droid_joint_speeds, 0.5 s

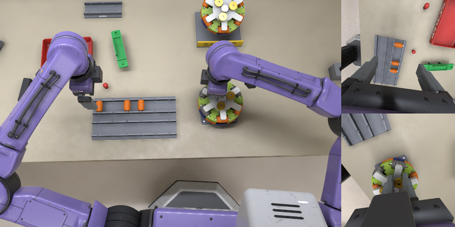R joints 103 15 89 88 -40 -114 25, 477 16 98, 0 0 -100, 100 -7 0, 24. L joints 145 72 55 107 -24 -129 -7, 438 365 175, 0 0 -100, 100 7 0, 94. Torso joints 580. Base. Camera 142 132 963, 29 1 -96, 5 -100 0

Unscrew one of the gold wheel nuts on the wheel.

[0.22, -0.01, -0.25, -0.04, 0.08, 0.26, 0.92, 0.59, 0.00, 0.00, 0.00, 0.00, 0.00, 0.00, 0.00, 0.00, -0.001, 0.000, 0.000, 0.000]
